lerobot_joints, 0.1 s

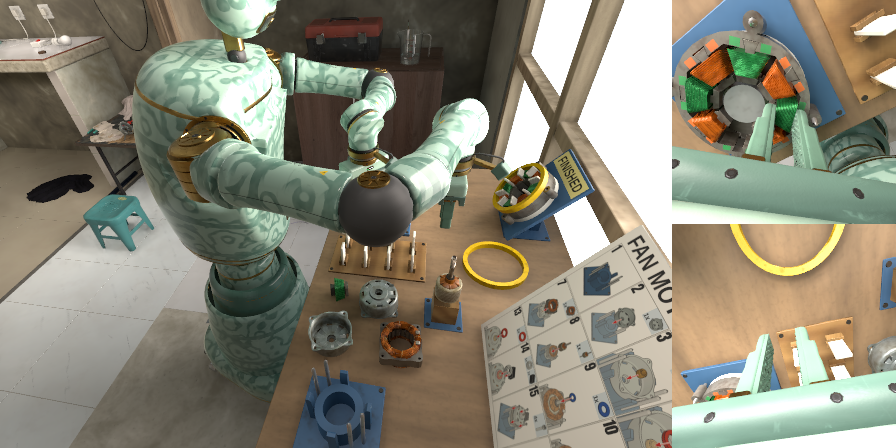R joints 108 36 -94 98 -121 107 38, 532 -159 100, 0 0 -100, -17 -99 0, 24. L joints 92 8 -86 114 119 -119 -90, 367 -31 55, 2 -1 -100, -82 -57 -1, 18. Torso joints 222. Base. Camera 357 -752 593, -7 76 -64, 100 4 -7
{"right_j1.pos": 107.8, "right_j2.pos": 35.8, "right_j3.pos": -94.2, "right_j4.pos": 98.4, "right_j5.pos": -120.7, "right_j6.pos": 106.7, "right_j7.pos": 38.3, "right_grip.pos": 22, "left_j1.pos": 91.6, "left_j2.pos": 7.7, "left_j3.pos": -86.5, "left_j4.pos": 113.8, "left_j5.pos": 118.9, "left_j6.pos": -118.6, "left_j7.pos": -90.2, "left_grip.pos": 17, "t1.pos": 221.6, "forward.pos": 0.0, "left.pos": 0.0, "turn_left.pos": 0.0}

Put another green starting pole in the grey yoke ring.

{"right_j1.pos": 107.8, "right_j2.pos": 35.8, "right_j3.pos": -94.2, "right_j4.pos": 98.4, "right_j5.pos": -120.7, "right_j6.pos": 106.6, "right_j7.pos": 38.3, "right_grip.pos": 22, "left_j1.pos": 91.6, "left_j2.pos": 7.7, "left_j3.pos": -86.5, "left_j4.pos": 113.8, "left_j5.pos": 119.1, "left_j6.pos": -118.5, "left_j7.pos": -90.2, "left_grip.pos": 30, "t1.pos": 221.6, "forward.pos": 0.2, "left.pos": -0.2, "turn_left.pos": 0.0}
